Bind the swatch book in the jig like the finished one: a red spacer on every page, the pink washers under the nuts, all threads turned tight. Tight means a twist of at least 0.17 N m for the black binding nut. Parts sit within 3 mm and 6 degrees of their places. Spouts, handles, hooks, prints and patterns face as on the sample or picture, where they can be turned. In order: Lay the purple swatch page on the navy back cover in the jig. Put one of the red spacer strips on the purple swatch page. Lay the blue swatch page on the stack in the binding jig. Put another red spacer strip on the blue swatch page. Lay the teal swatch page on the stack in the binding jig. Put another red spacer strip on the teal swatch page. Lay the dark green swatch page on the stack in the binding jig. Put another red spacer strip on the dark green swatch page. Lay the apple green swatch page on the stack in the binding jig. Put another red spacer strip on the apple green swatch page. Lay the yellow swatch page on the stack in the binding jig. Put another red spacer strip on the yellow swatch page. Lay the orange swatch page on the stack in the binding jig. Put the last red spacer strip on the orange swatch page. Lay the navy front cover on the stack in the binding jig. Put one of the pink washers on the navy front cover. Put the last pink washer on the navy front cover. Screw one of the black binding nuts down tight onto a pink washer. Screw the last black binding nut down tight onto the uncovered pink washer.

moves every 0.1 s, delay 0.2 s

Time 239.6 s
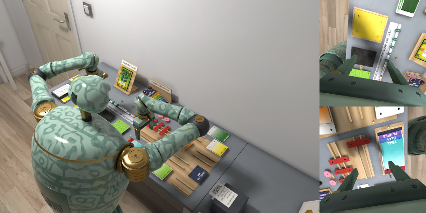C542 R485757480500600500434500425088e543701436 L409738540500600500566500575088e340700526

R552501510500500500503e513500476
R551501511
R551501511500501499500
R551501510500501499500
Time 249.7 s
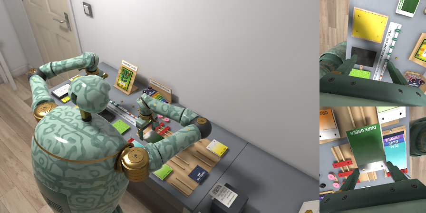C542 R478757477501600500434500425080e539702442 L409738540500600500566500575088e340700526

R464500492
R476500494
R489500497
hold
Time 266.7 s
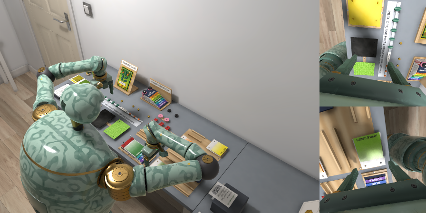C542 R493766441500600500434500424088e542704389 L422738530500600500577500564088e351700528

R499514499500501500500
R499511499
R499508500
hold
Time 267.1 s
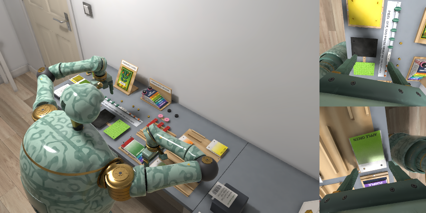C542 R493772441500600500434500425088e542707390 L422738530500600500577500564088e351700528

R500501499
hold
R500500499500500500488
hold
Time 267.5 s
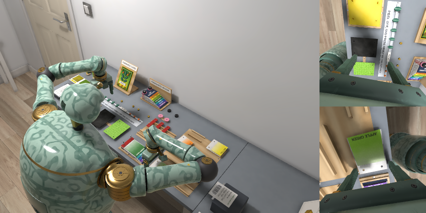C542 R493773441500600500434500425085e542708390 L422738530500600500577500564088e351700528

hold
hold
R500499500500500500495
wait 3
R499493500
R499484500
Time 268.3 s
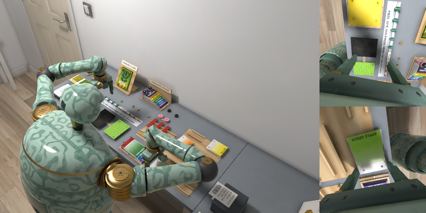C542 R493773441500600500434500425080e542708390 L422738530500600500577500564088e351700528

R498471501
R495463504
R484469514
R473482525
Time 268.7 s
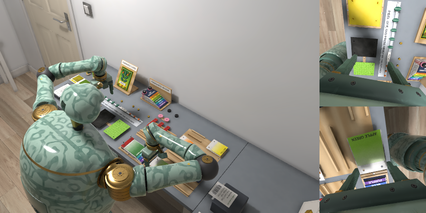C542 R492764442500600500434500425080e542702391 L422738530500600500577500564088e351700528

R466493532
R463498534e478505550
R463501533
R464501533
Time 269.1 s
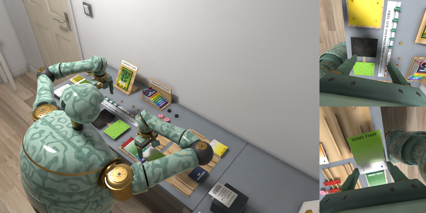C542 R480757453500600499434500425080e535700410 L422738531500600500577500564088e351700528

R464501533
R467501531
R475501523
R484501514
